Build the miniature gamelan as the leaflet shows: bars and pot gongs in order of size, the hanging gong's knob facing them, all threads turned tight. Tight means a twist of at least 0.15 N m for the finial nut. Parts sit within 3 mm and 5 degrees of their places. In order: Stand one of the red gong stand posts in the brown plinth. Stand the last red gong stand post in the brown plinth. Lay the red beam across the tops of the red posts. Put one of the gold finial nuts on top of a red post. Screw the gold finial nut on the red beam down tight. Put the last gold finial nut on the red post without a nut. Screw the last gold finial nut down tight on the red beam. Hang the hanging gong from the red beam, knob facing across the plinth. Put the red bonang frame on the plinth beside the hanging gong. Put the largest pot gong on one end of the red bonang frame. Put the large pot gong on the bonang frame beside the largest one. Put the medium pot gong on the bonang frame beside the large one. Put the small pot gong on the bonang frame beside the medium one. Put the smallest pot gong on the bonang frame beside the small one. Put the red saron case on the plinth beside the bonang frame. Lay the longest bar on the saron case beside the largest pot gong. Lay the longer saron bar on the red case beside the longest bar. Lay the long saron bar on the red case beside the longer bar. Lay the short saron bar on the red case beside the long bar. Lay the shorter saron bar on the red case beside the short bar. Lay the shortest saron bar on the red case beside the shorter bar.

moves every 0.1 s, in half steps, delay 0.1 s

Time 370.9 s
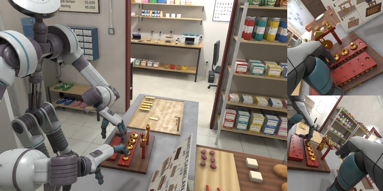C524 R476656415532588535559452565119t521486652i530630654m506630654e339637397 L468668486500600499402500519074t521503654i526378655m507439619e448657598

Lm501507476
Lm501501490
hold
hold
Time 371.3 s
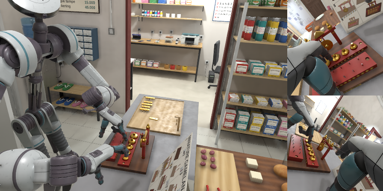C524 R476656415532588535559452565119t521486652i530630654m506630654e339637397 L468668486500600499402500519086t521514652i521371652m509445593e448657598

hold
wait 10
L503484508500504500500t500492501i500511502
L507468522500508500500t500489501i500514502
L516466547500516500500t500487501i500515501
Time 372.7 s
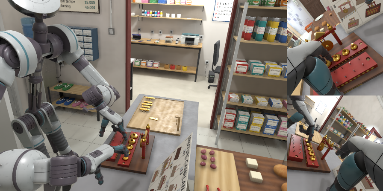C524 R476656415532588535559452565119t521486652i530630654m506630654e339637397 L468665487500600499402500521078t521509653i521377654m509445593e448656598

L526476572500526500500t500489500i500511500
L534484590498532499500t500489500i500511500e512462631
L536494602497534501500t500489500i500511495e502452651
L537500604499536502500t500490498i501511490e490446657
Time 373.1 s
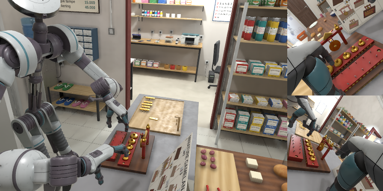C524 R476656415532588536559452565119t521486652i530630654m506630654e339638397 L474661502501600499408501540055t521495653i521394654m509445593e451651617

L537504604500536500500t501490491i502509485e479436657
L537508604498536499500t502489484i503508486e474426653
L537510606497536501500t502491483i502509491
L537510606497534501500t501492489i502509497
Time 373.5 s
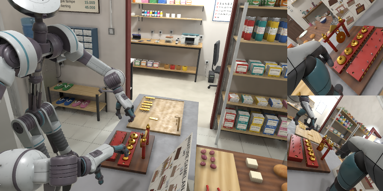C524 R476656415532588536559452565119t521486652i530630654m506630654e339637397 L482662525501600499422502563033t523480641i524408637m509445593e448637650

L539506605497534501500t500492495i501506499
L537510606499536502500t500491498i501505500
L537510606499536502500t500499500i500503498m500500499
L539508605497536501500t501505500i500501500m500501500
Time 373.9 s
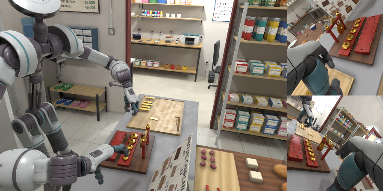C524 R476656415533588535559452565119t521486652i530630654m506630654e339638397 L491664550501600499444502583018t524470633i526417635m509445593e438613680

L539508605497536501500t500503500
L540508607497534501500t500497500i500500501
L540508607497534501500
L539508605497536501500t500495500m500499500
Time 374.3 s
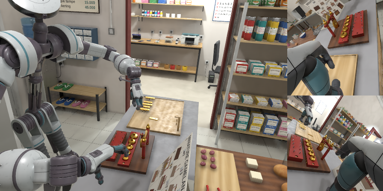C524 R476656415532588535559452565119t521486652i530630654m506630654e339638397 L498665569501600497465503594019t524471634i526417635m509446593e432600690

L539510605499536502500t500496498i500504498m500500499
L539512605499536502500t501492497i502509497m500500496
L537512604499536502500t500499500i500499500m499500500
L537516604502536501500i499496502m500500501
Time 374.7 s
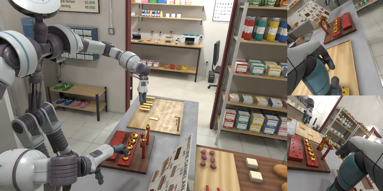C524 R476656415532588535559452565119t521486652i530630654m506630654e339638397 L506667592500600495492505600010t525464632i527423633m509446591e428592695

L536522602502534501500
L532532589501532503500e516514487
L527538575501528503500
L518542548501518503500
